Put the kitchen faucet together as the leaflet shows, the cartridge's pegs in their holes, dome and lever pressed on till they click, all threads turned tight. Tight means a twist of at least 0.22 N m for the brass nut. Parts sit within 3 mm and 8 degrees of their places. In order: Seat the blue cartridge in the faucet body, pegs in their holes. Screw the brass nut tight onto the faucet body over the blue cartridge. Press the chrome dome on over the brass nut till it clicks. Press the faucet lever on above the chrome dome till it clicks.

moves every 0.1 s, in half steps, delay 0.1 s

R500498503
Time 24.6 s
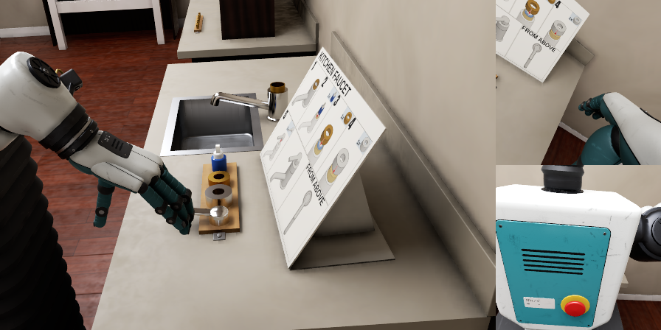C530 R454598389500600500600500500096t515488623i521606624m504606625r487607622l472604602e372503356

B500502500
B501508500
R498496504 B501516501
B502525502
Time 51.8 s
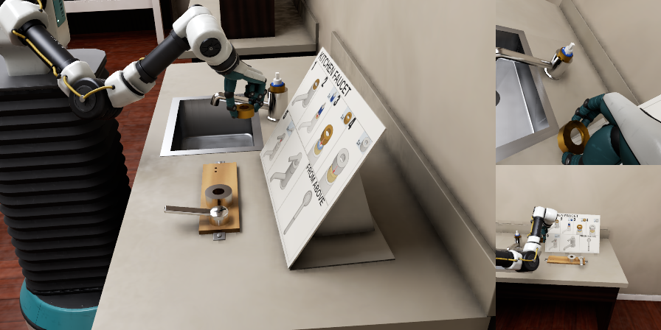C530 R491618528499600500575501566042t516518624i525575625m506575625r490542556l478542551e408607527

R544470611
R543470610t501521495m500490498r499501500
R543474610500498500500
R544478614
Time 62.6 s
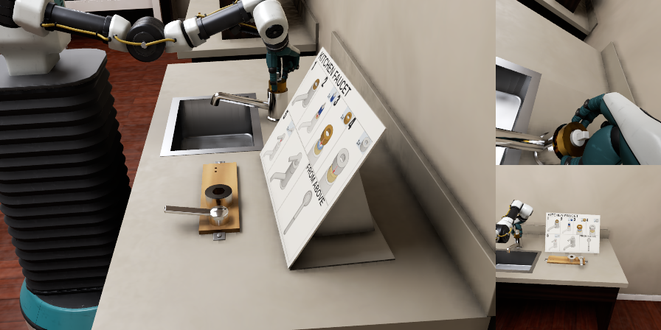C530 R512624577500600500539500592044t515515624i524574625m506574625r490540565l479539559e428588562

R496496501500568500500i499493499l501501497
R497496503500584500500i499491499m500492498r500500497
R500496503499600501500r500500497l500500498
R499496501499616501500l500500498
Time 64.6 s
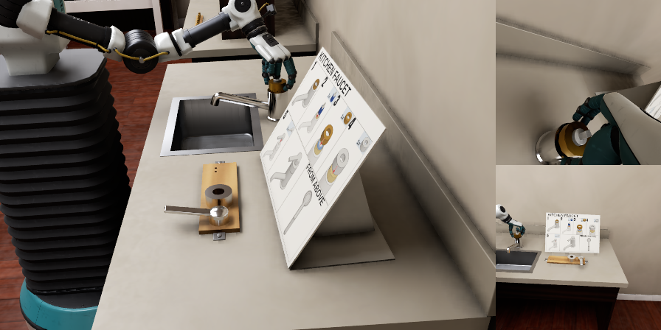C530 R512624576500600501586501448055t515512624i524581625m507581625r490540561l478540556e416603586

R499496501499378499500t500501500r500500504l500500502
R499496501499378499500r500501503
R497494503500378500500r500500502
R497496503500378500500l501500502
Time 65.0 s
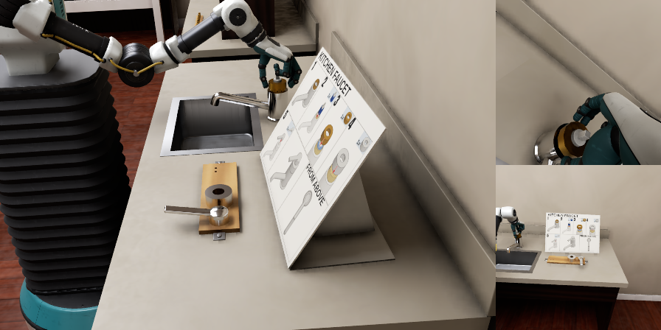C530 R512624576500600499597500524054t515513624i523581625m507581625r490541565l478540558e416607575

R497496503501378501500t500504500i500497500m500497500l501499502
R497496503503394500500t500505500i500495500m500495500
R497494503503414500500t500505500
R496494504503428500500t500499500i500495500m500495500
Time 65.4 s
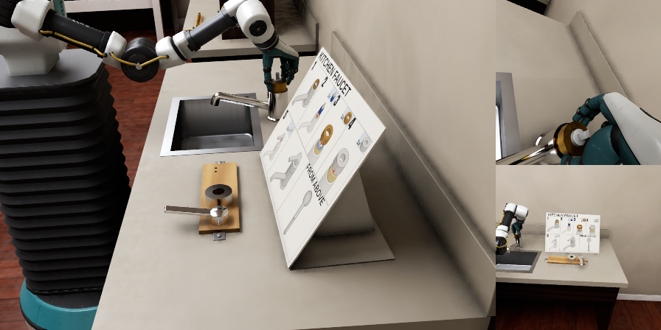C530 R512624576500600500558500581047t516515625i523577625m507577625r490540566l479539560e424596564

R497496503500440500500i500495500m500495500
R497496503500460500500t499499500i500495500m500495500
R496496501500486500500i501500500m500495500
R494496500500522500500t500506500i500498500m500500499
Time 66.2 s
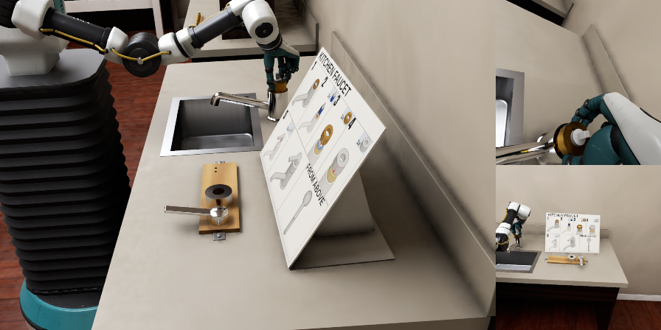C530 R512624576500600501566500575043t514516624i524574625m507574625r490540563l479539557e423599565

R499498501499614501500r500500497
R497496503499622501500r500500497l500500498
R496498501500624500500r500500497l500500498
R496498501500622500500
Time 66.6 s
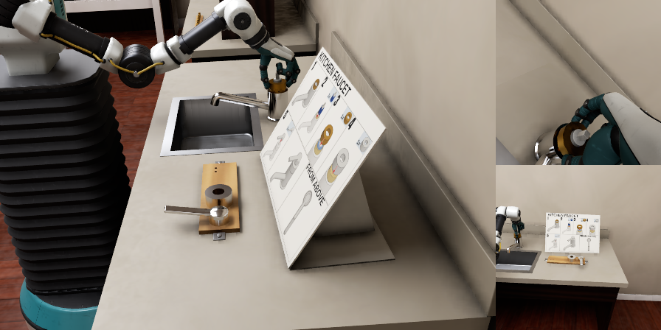C530 R512624576500600501600500509043t515515625i524573625m506573625r491540560l479539554e415607577

R496498501499622501500r500501497l500501498
R497498503497622503500
R497496503496612501500
R497496503497600500500r499501499l500501499
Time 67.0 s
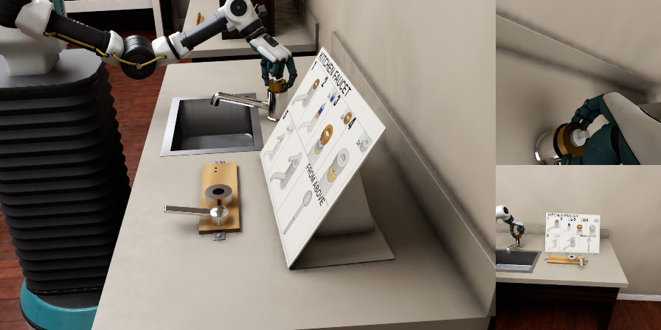C530 R512624576500600501577501436043t515515625i524573625m506573625r491541557l479540552e416601587

R497498503499588501500
R497496503500570500500
R497496503499540501500t504516497r500501499l500501499
hold
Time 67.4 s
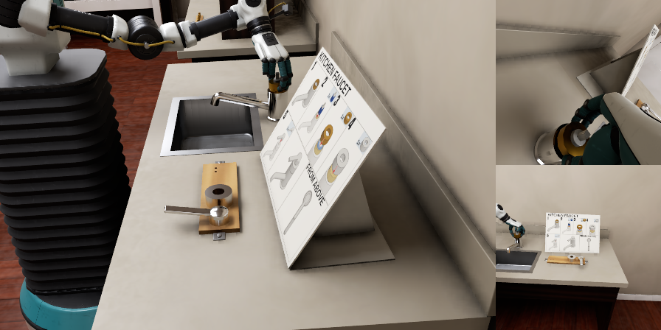C530 R511624576501600500541500409043t515515625i524573625m506573625r490542557l478541551e422590589

hold
hold
Rt502509499i499495499m500496499
R498496504501492501500t500501500i500499500m500499500
R498496504501464501500t500498500i500502500m500502500
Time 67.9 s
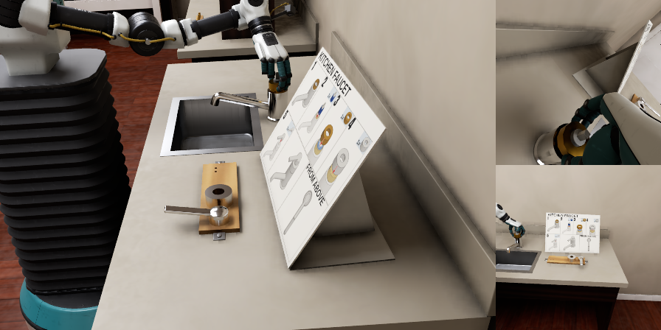C530 R511624576500600500540500408043t515515624i524573625m506573625r490542556l478542551e422589589

R498496504501434501500t500496500i500504500m500504500
R498498504500410500500t500495500i500507500m500507500r500499502l500499501
R497498503500398500500t500498500m501507500r500499504l500498504
R499496501501390499500t500501500m501504500r500497504l501497504
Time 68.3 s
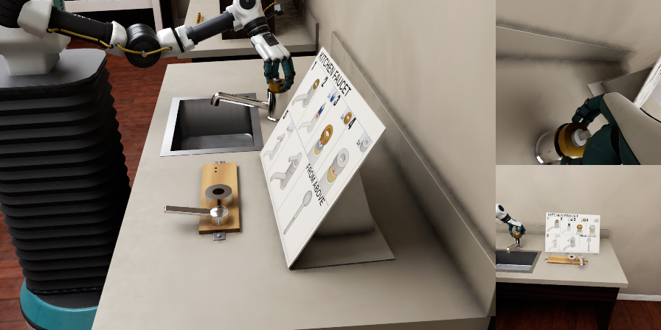C530 R512624576500600500574501433053t515510624i524579625m506579625r490541557l478541551e416602587

R499496501500382500500r500499506l501499505
R499496501499378499500t500502500
R497496503499376499500l500500503
R497494503501378499500i499500500r500500502
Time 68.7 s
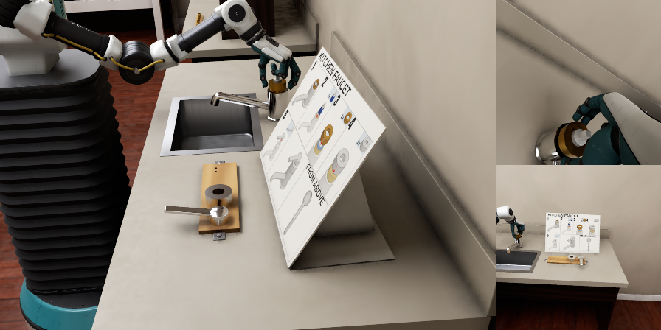C530 R512624576500600500600500503054t515512624i524581625m506581625r490540563l479540557e415607577

R498494504503378500500r500500502l500500502
R497496503503382500500t500505500i500495500m500495500r500500502
R497494503501402499500i500495500
R497494503500420500500t499500500i500495500m500495500
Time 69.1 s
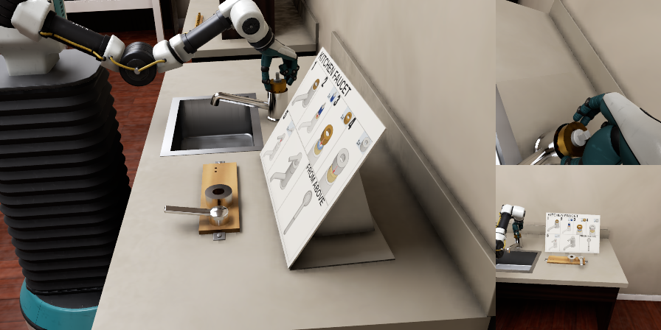C530 R512624577500600500570500572050t515514624i524579625m506579625r490540566l478539559e423598565

R497494503501432501500t499499500i500495500m500495500
R497496503501446501500i500495500m500495500
R496496501500468500500i500495500m500495500
R496498501500500500500t500503500i500499500m500499500
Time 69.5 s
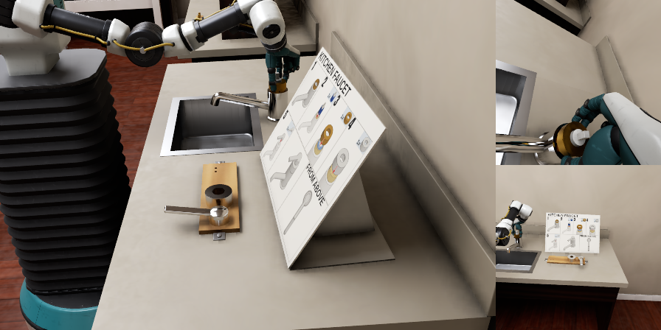C530 R512624577500600500535500594046t515513624i524574626m506573625r490540566l478540559e429585562

R494496500500534500500t501509499i500497499m500498499r500500499l501500499
R494496500500558500500t501515498i499494499m500495498r500500497l501500497
R496496501500570500500t502515498i499492499m500493498
R497496503500586500500t502515498i499490498m500491497r500500497
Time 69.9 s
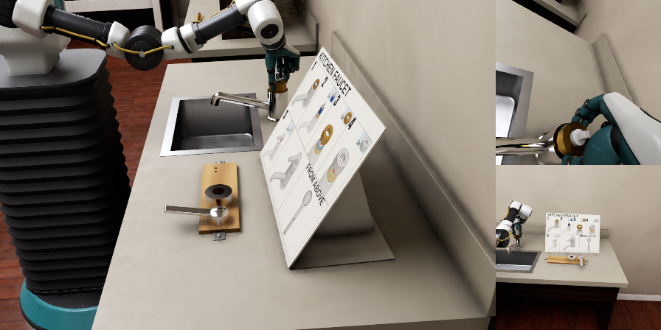C530 R512624576500600500555500584043t514516624i524574626m506574625r490540564l479540557e424597564

R497496503499606501500t503514498r500500497l500500498
R497496503499620501500l500500498
R497496503499622501500m499491498r500500497l500500498
R497496503499624499500t504515498r500500497l500501498
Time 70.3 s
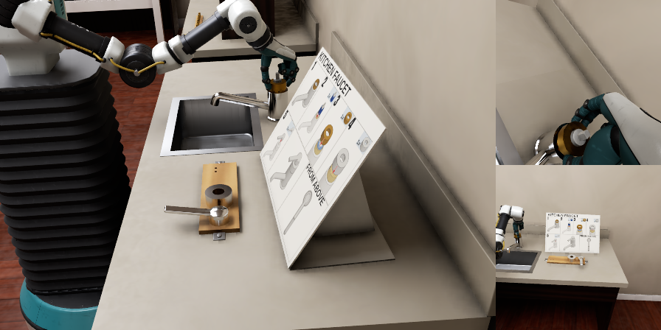C530 R512624576499600501595500531043t513516624i524573625m507573625r490540561l479540555e416607575

R496496501497624500500
R497496503499622501500m500492498r500501498l500501498
R497496503499620501500
R498496504497608500500
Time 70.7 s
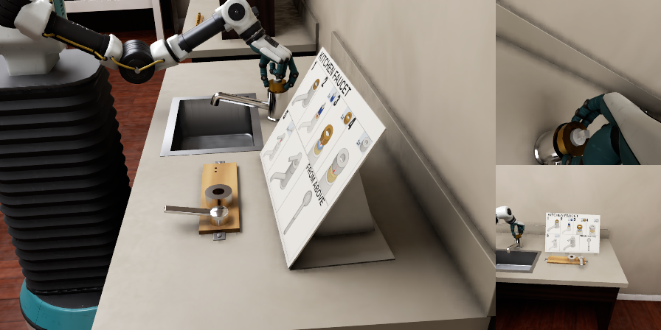C530 R512624576500600501589501454043t515515624i524573625m506573625r490540558l478541553e416603586

R498496504497594500500r499501499l500501499
R498496504499584501500t502513498i499492499m500493498
R498496504500558500500t501505500i499497500m500497500r500501500
R498496504500526500500t501499500i500501500m500501500r501499501l500499501
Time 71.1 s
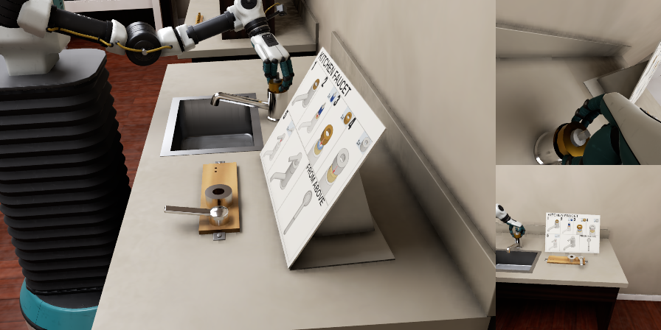C530 R511624576500600501546501411043t514515624i524573625m506573625r490541557l478542551e422590588

R498496504500480500500t501497500i500503500m500503500
R498496504499444501500t502496500i500505500m500505500
R498496504499418501500t501496500i500507500m500507500r500500502l500500502
R497496503500402500500t501500500i500505500r499499502
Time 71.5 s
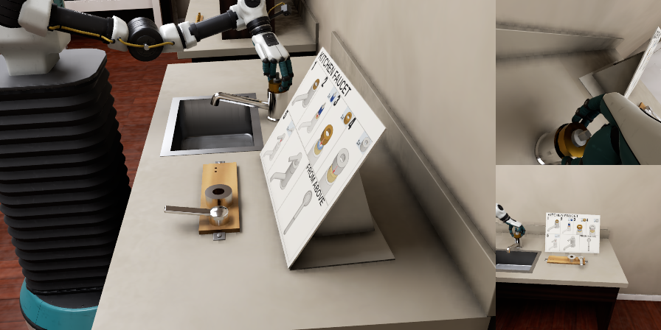C530 R512624576500600500560500420051t515511624i524577626m506577626r491540558l478541552e418598588

R497496503501394499500t500502500r499501505l501497503
R497496500500386497500r500500504l501498504
R499496501499380499500r500499503
R499496501499376499500m500499500r500500502
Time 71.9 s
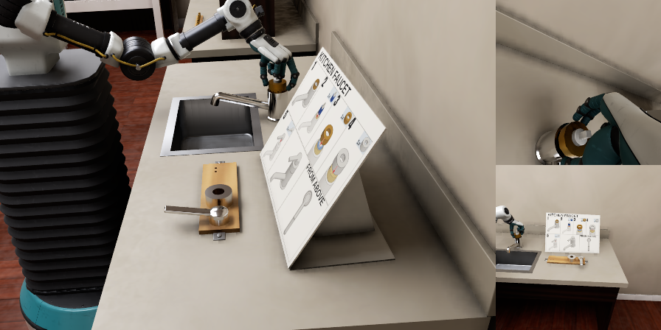C530 R512624576500600501597500477054t515512624i524581625m506581626r490540563l479539557e414607581

R498496504500376500500r500500502l500500502
R498496504500376500500
R497494503500380500500t500505500i500495500m500495500r500500502l500500502
R496494501501396499500m500494500
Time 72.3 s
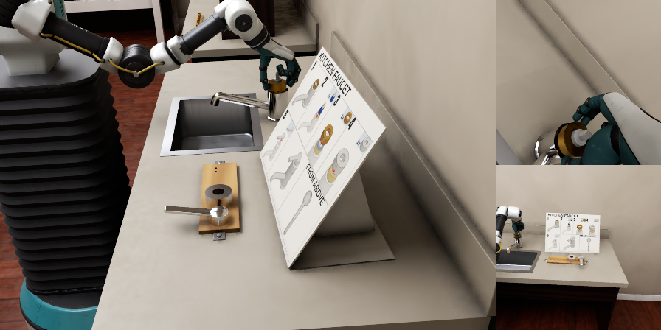C530 R512624577500600499585501553053t515513624i524581625m506581626r490540565l479539559e420603568

R496494501503414500500t500501500i500495500m500494500
R497496503501428501500t500499500i500495500m500494500
R497496503501440501500i500495500m500497500
R496496504500462500500i500494500m500500499
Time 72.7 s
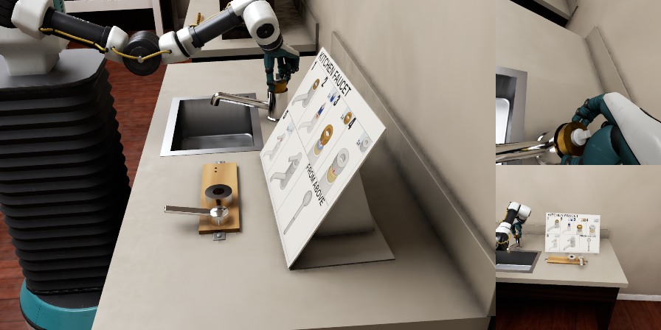C530 R512624577500600500544500590046t515513624i524575626m506574626r490540566l478539560e427588563

R496496501500490500500t500506500i499499500m500498499l500500499
R496496498500526500500t500513499i499497499m500495498r500500498l501501498
R496496498500552500500t501518497i499495498m500492498r500500497l501500497
R496496501500566500500t501515497i499493498r500500497l501501497
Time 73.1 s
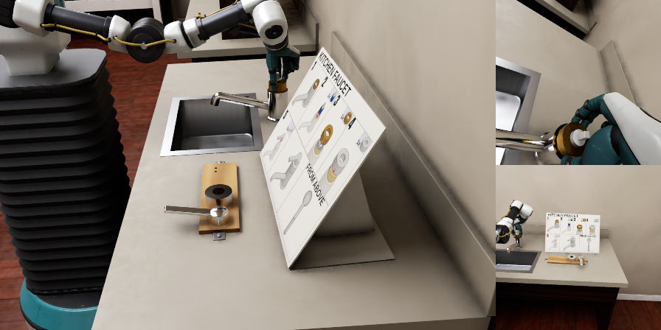C530 R512624577500600500543500590044t515515625i524574626m506573625r490540565l479539558e426592563

R497496503500580500500t502515498i499491499m500491498r500500497
R497496503499600501500i499491499m500490498r500500497l500500498
R497496503499614501500r500500497l500500498
R497496503499622501500
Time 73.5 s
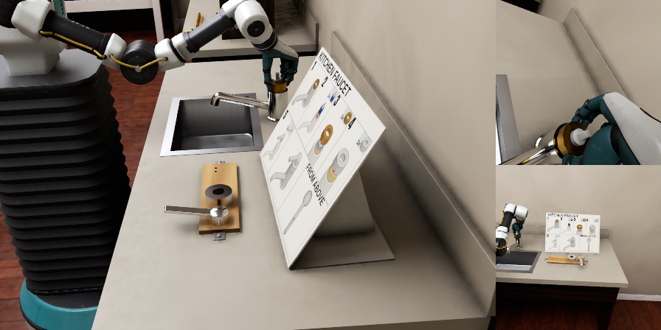C530 R512624576500600501584500554043t514516624i524574626m506573625r490540561l479540555e418605570

R497498503497622500500r500500497l500501498
R497498503497624500500
R497498503499624501500
R497498503499620501500t503515498r500501498l500501498
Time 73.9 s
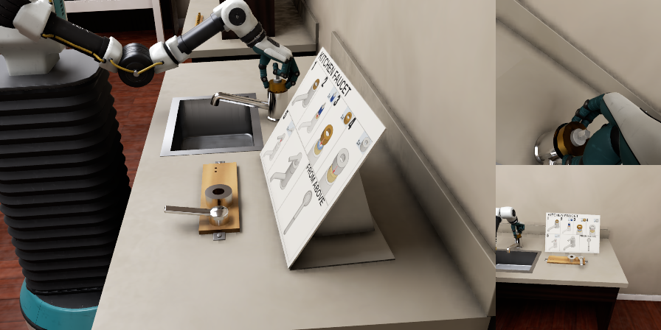C530 R512624576500600501597500477043t514516624i524574626m507573625r491540558l479540553e415606583

R497496503499610501500
R497496503499598501500
R498496504499590501500r499502499
R498496504499568501500
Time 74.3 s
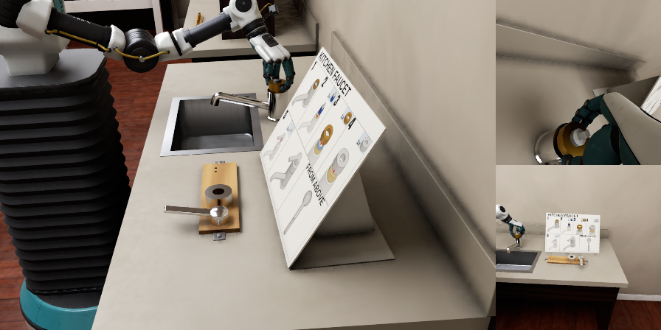C530 R511624576500600501561501420043t515515625i524573626m506572625r491541557l478541551e420595588

R498496504499538501500
hold
R498496504500502500500
hold
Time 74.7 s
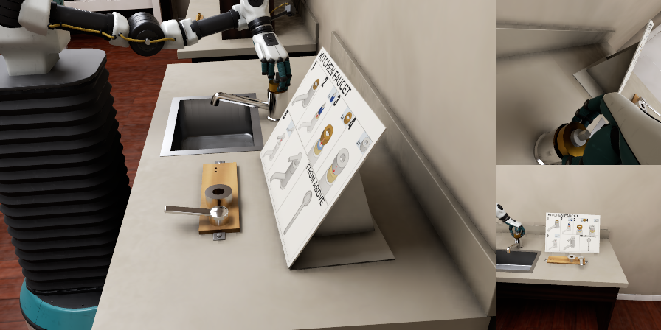C530 R511624576500600500540500408043t514515625i524573626m506573625r490542556l478541551e422589588

hold
Rt503512498i500495499m499494498
R498496504500492500500t501504500i500498500m500498500
R498496504500466500500t500499500i500501500m500501500
R498496504500436500500t500497500i500503500m501503500
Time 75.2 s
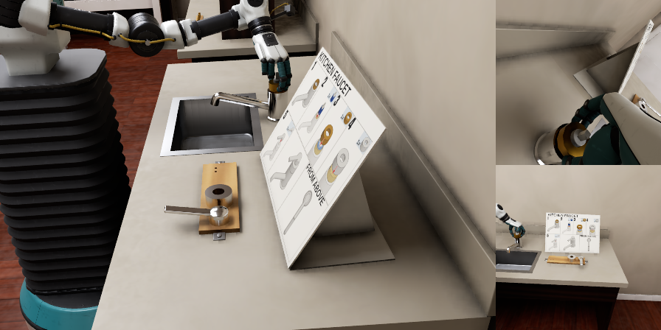C530 R512624576501600500546500411045t514514625i524574626m506573626r490542556l478541551e421592588

R498498504499414501500t500495500i500505500m500505500
R498496504500400500500i500507500m500508500r500500503l500499502
R497496503500390500500t501500500i500505500r500499504l500498505
R499496501500384500500t501502500m500503500r500498507l500499504
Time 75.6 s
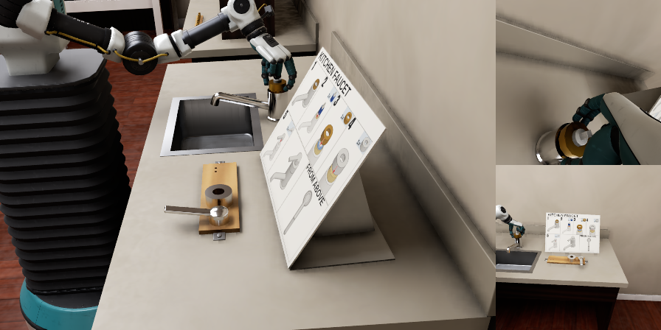C530 R512624576500600501589501454056t514510625i524581626m506581626r490542559l478540553e415604585

R499496501499378499500
R500496503500378500500t500502500r500499505l501500502
R497496503500376500500m500499500r500500502
R497496503500378500500r500500502
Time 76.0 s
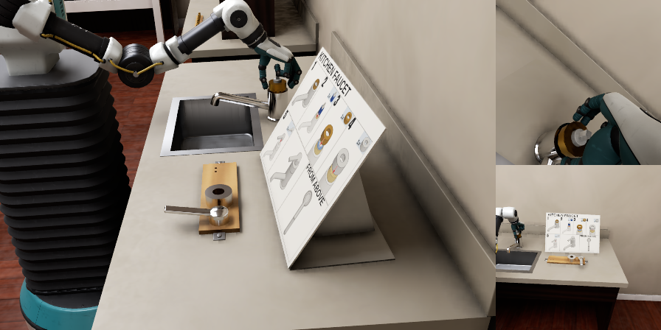C530 R512625576499600500595501530054t515512625i524581626m506582626r490540565l479540557e417606574

R497494503501382499500t500505500i500495500m500494500l500499503
R497494503503400500500
R497494503503418500500t500500499i500495500m500494500
R496496504501430501500t500499500i500494500m500494500
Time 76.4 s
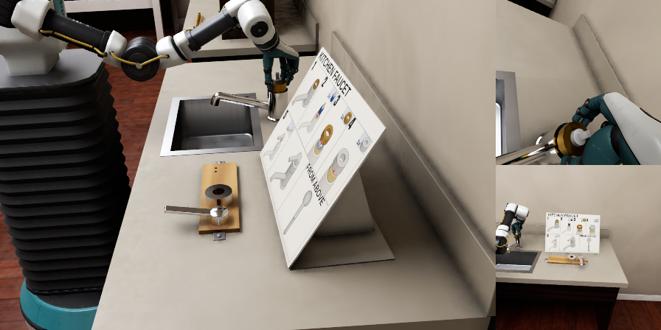C530 R512624577500600500556500583047t515514625i524576626m506576626r490540566l478539560e424595564

R496496501500444500500i500494500m500494500
R496496501500466500500i500494499m500499499
R494496500500498500500t500505500i500498500m500498499
R496496498500532500500t500511499i499497499m500496498r500501498l501501498
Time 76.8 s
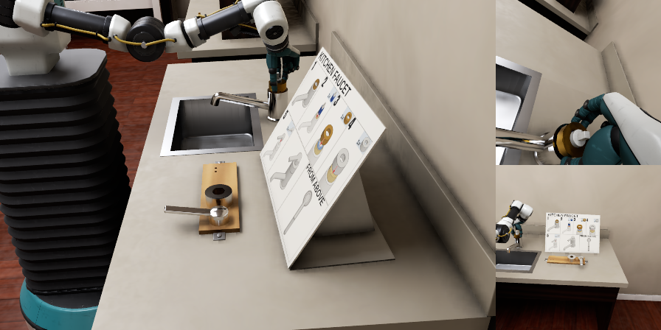C530 R512624577500600500534500594046t515512625i524573626m506573625r490540566l478539560e428585562

R494496500500556500500t501516498i499494499m500493498r500500497
R496496501500568500500t502515498i499492498m500492498l501501497
R497496503500584500500t502515498i499490498m500490498r500500497
R499496501499602501500r500500497l501500498
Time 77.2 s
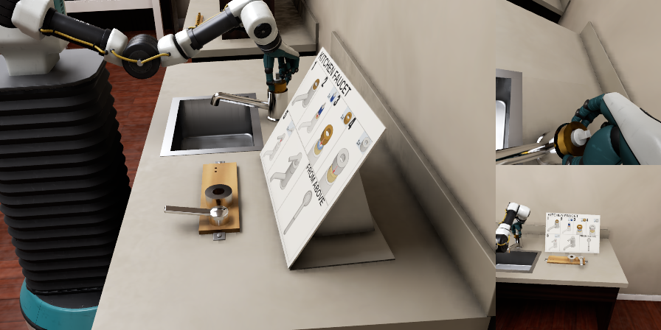C530 R512624576500600500569500572043t514515624i524573626m506573625r490540563l479540557e422600565

R499496501499618501500r500500497l500500498
R496496501499624501500t503515498r500500497l500500498
R496498501500626500500
R496498501497624500500r500501497l500501498
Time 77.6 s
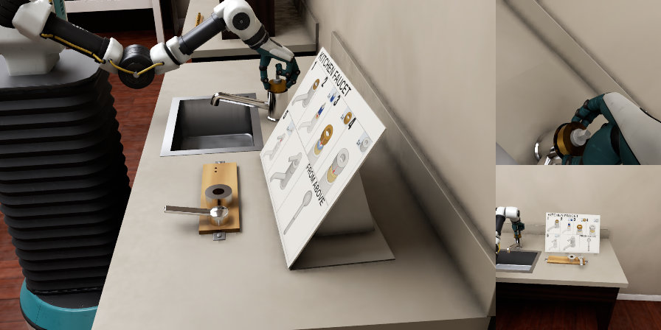C530 R512624576500600501600500503043t515515624i524573626m506573626r490540559l479540554e415608578

R497498503499622501500
R496496504499620501500
R497496506499608501500r500501498l500501498
R497496506497596500500
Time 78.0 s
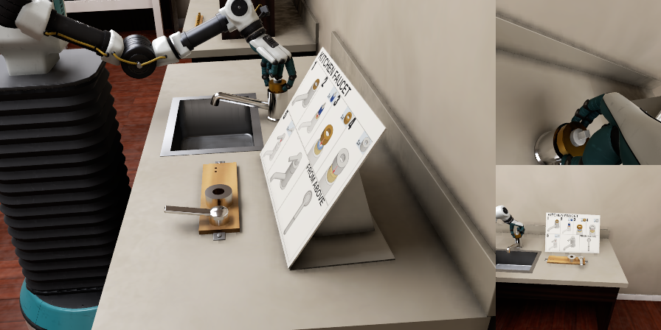C530 R511624576500600501574501433043t515515624i524573626m506573626r490541557l478541552e417601587

R498496504499586501500t502514498i499492499m500492498
R498496504499560501500t501506499i500497499m500497499r500500501l500500501
Rt501500500i500501500m500501500
R498496504500484500500t501498500i500503500m500503500
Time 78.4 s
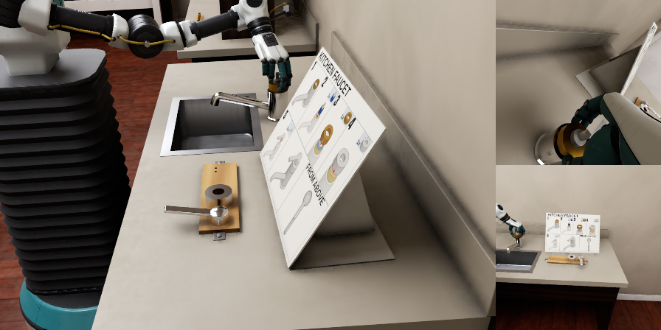C530 R511625576500600500541500409045t514514624i524573625m506573626r490541557l478542552e422590588

R498496504500446500500t501496500i500505500m500504500
R497496503500422500500t501495500i500508500m500508500r500500502l501498502
R497496503500406500500t500499500i500506500l500499503
R497496503500394500500t500502500i500503500m500503500r500499506l501498505
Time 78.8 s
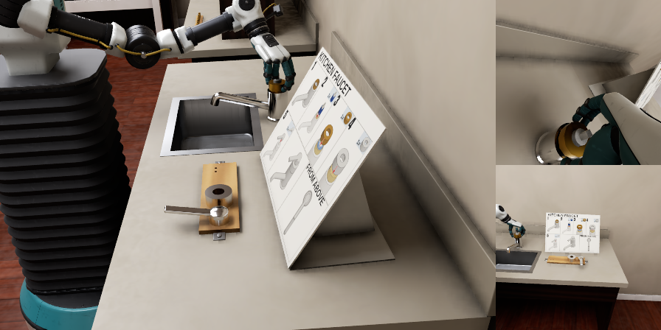C530 R512624576500600501576501434057t515510624i524581626m506581626r490541559l478540554e417601587

R499496501499384499500
R499496501499380499500i500499500r500500504l501499503
R499496501499378499500r500500502l500500502
R498496504500378500500r500500502
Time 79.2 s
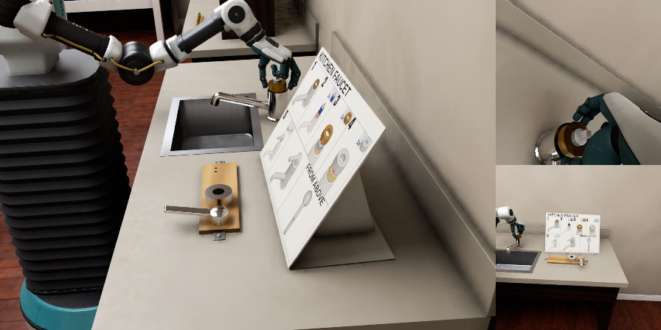C530 R512625576500600500600500505054t515512624i524581626m506581626r490541564l479539558e415607578

R498496504501378499500l500500501
R497494503503378500500t500504500i500496500m500495499
R496496501501394501500t500505500i500495500m500494499r500500501
R496494501501414501500t500505500i500495500m500494500
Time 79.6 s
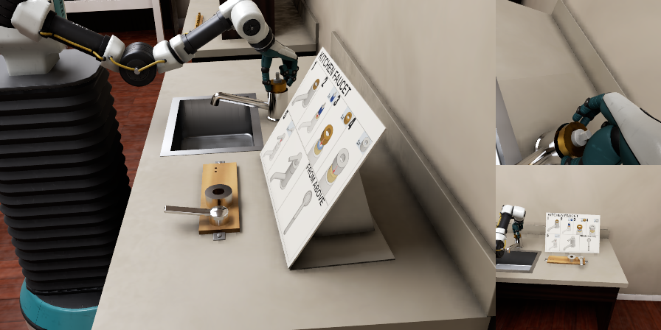C530 R512625576500600500569500573048t515514624i524578626m506577625r490540565l479539559e422600566

R496496504500428500500t500499500i500494500m500495500
R497494503501438499500t500499500i500494500m500495500
R497496503500458500500t500501500i500499500m500499500
R496496501500486500500t500509499i499499499m500498499r500500499l500500499
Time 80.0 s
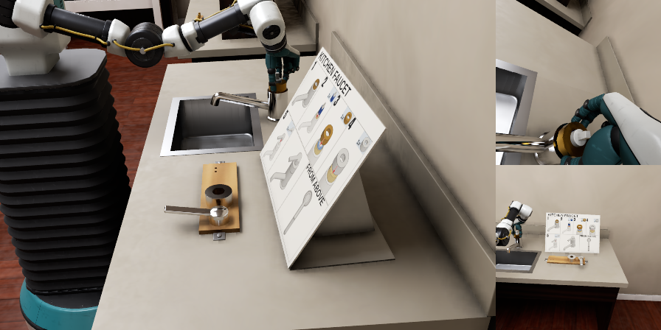C530 R512624577500600500534500594046t516513625i524573626m506573626r490540566l479539559e428585562

R494496500500522500500t500516498i499497499m500496499r500500497l501500497
R496496501500550500500t500518498i499494499m500494498
R497496503500566500500t501515498r500500497
R497496503500580500500t502515498i499492499m500491498r499500497l501500498
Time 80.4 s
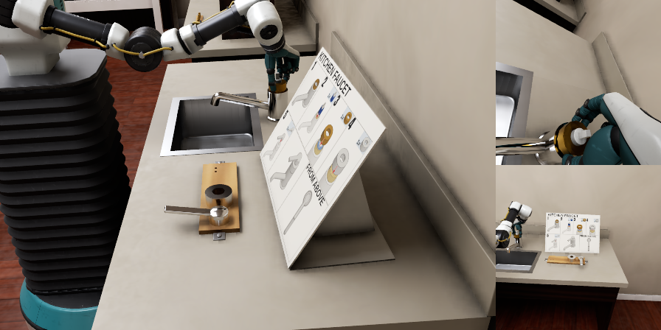C530 R511625576500600500556500583043t514516624i524574625m507575625r491540563l479539557e424595564

R499496501500598500500l500500498
R499496501500614500500r500500497l500500498
R499496501499622501500l500500498
R497498503499624501500r500501497l500501498
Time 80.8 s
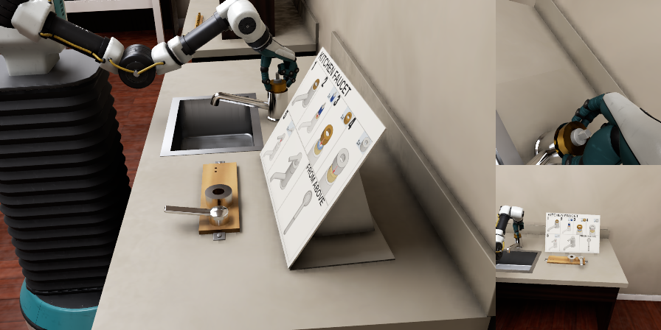C530 R512625576500600501596500529043t515516624i524574626m507574626r490540560l479539554e416607573

R499498501499624501500
R497498503497624500500
R497496503497620500500r500501498l500501498
R497496503497612500500
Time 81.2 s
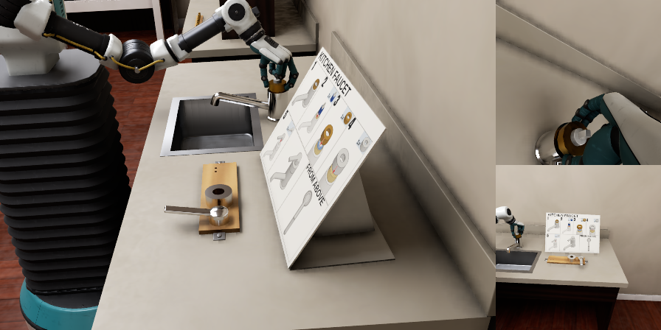C530 R511625576500600501588500452043t514516624i524574626m507574626r490541557l478540552e415604585

R499496501499600501500
R499496501499590501500t503516498r499501499l500501499
R497496503499570501500
R497496503499542501500
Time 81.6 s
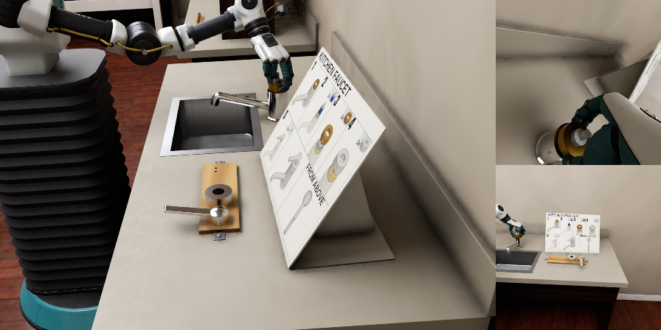C530 R511625576501600501546500411043t514516625i524573626m507574626r490542556l478542551e421592588

hold
hold
hold
Rt502509499i500496499m499495499
R500496503500492500500t500501500i500499500m500499500
